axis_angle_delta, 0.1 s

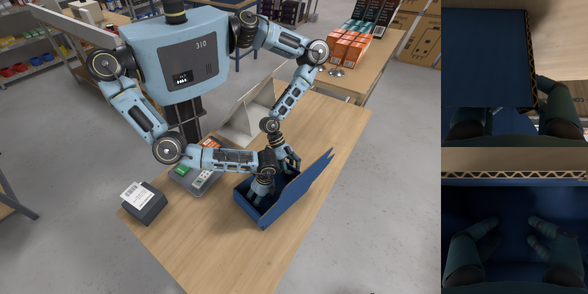R 436 65 816, 0 0 -100, -12 99 0, 45, tips 19 -32 130, 19 29 130, -19 29 130, -19 -30 130. L 430 226 846, 66 8 -75, -12 99 0, 2, tips 19 15 126, 19 -4 124, -19 -4 127, -19 14 129. Base. Camera 714 -245 1566, -59 32 -74, 53 85 -6

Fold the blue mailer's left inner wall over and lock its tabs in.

right position: -0.1 -0.2 -1.3; rotation: -0.17 0.07 -0.98 0.2; gripper: 5.0; thumb: 0.0 -0.1 0.1; index: 0.0 0.4 0.1; middle: 0.0 0.3 0.1; ring: 0.0 -0.2 0.1
left position: 0.1 0.3 0.0; rotation: 0.04 -0.99 -0.09 3.1; gripper: 0.0; thumb: 0.0 -1.9 -0.8; index: 0.0 2.6 -1.9; middle: 0.0 2.8 -2.6; ring: 0.0 -3.3 -2.4
base: 0.0 0.0 0.0
